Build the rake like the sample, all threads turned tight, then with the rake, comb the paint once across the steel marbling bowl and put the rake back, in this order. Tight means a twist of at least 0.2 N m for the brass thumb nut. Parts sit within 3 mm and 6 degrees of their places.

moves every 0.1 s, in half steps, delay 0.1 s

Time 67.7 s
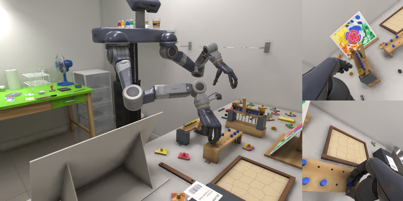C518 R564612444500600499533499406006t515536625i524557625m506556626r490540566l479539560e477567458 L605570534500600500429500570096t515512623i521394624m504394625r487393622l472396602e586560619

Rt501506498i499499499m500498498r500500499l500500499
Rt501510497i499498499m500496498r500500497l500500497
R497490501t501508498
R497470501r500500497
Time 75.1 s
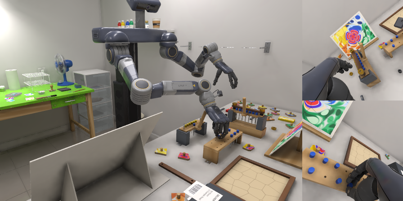C518 R577612455500600500553500415005t515535625i524555626m507556626r490540566l479539559e485560458 L605571534500600500429500570096t515512623i521394624m504394625r487393622l472396602e586560619

Rt501508498i499498499m499497498r500500498l500500499
R497496501t501509497i499498498m499495498r500500497l500500497
R498480499l501500497
R498460499i499496498m500495498r500500497
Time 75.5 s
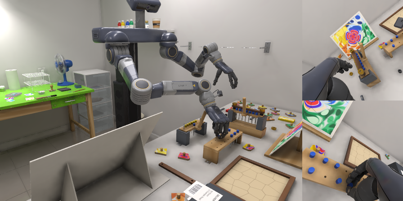C518 R577612456500600500553500415003t515537624i524555625m506556625r490540564l479539557e485559458 L605571534500600500429500570096t515512623i521394624m504394625r487393622l472396602e586560619

R497438501t500506498i499496499r500500497l501501498
R497422501l500500498e508466486
R495408502r500500497l500500498e510458483
R488406508l500500498e507458484
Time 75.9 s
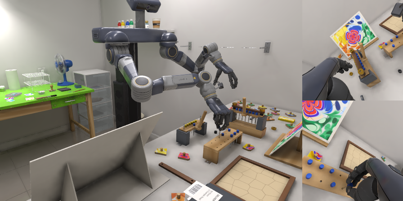C518 R577598455500600500553500415003t516537624i524554625m506556625r490540561l479540555e487552455 L605571534500600500429500570096t515512623i521394624m504394625r487393622l472396602e586560619

R466426526
R442452546t500509498m500495498r500501498l500501498
R427478559t500510497i499495498
R425494565m500494498e474516495
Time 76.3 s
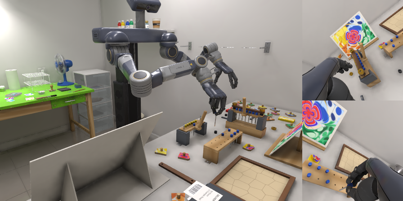C518 R568584462500600500553500415003t516537624i524554625m506556625r491540558l479540552e483551452 L606571534499600500429500570096t515512623i521394624m504394625r487393622l472396602e586560619

R428502571m500494497r499501499l500501499e483516499
R434506573r499501499e493518506
R450522563e496524509
R465540548
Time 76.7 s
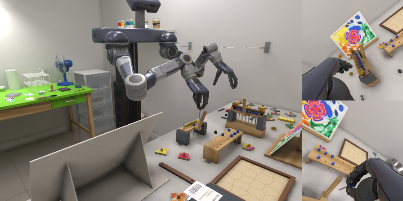C518 R553585479501600500553499415002t515537624i524553625m506556625r490542557l478541551e480555453 L605570534500600500429500570096t515512623i521394624m504394625r487393622l472396602e586560619

R481548527r500501499
R491542509
R497524501
R497508501
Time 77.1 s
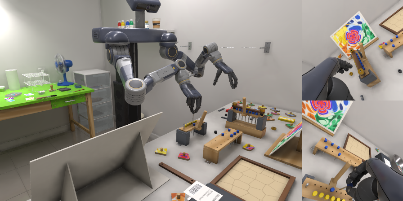C518 R551593482500600500553500415002t515537624i524553625m506556625r490542556l478541551e479560454 L605571534500600500429500570096t515512623i521394624m504394625r487393622l472396602e586560619

hold
hold
R497500501
R497504501
R497508501
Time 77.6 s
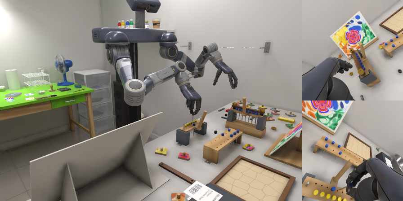C518 R551594482500600500553500415002t515537624i524553625m506556625r490542556l478541551e478560455 L605570534500600500429500570096t515512623i521394624m504394625r487393622l472396602e586560619

R497510501
R497510501
R497510501
hold
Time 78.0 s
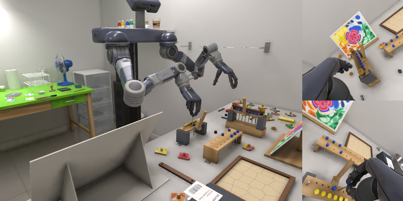C518 R551596482500600500553500415002t515537624i524553625m506556625r490542556l478541551e478561455 L605571534500600500429500570096t515512623i521394624m504394625r487393622l472396602e586560619

hold
hold
R497514501
R497530503e493506501
